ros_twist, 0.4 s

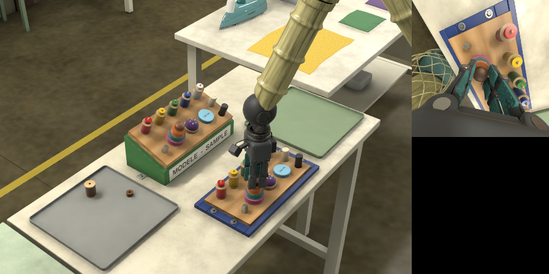R 592 -280 97, 0 0 -100, 34 -94 0, 27. Base. Camera 577 1019 1204, 9 -80 -60, -99 -11 0

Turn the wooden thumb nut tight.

twist: {linear: {x: 0.000, y: 0.000, z: 0.000}, angular: {x: 0.01, y: 0.01, z: -2.03}}
gripper: {position: 0.000}
cmd_vel: {linear: {x: 0.000, y: 0.000}, angular: {z: 0.000}}
